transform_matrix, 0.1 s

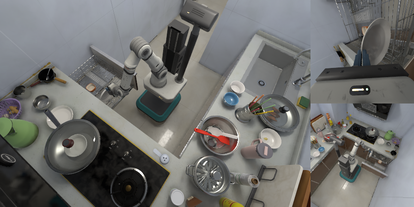R 440 -269 791, 13 -82 -55, 13 57 -81, 3. Base. Camera 692 386 1857, -34 -21 -92, -60 80 3
matrix: -0.984 0.127 0.127 0.440 -0.033 0.567 -0.823 -0.269 -0.176 -0.814 -0.554 0.791; gripper: 0.003
base: 0.000 0.000 0.000

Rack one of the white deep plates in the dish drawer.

matrix: -0.984 0.126 0.127 0.455 -0.035 0.564 -0.825 -0.266 -0.176 -0.816 -0.550 0.769; gripper: 0.000
